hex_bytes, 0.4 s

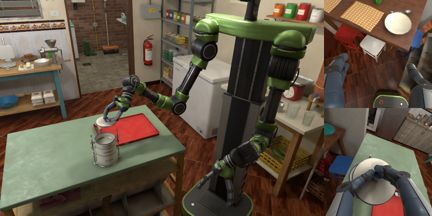R -284 669 1092, -74 60 -30, -58 -37 72, 7, tips 0 -16 145, 12 1 143, -12 16 147. L 241 813 713, -34 82 -46, -75 6 66, 126, tips 0 75 145, 12 -74 147, -12 -74 147. Base. Camera 1814, 1 48 88, 100 -2 0

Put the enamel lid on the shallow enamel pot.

7EF72690E8238117CCFFF800800800800800800800800800800800800800800800000800800800800800800800800800800800800
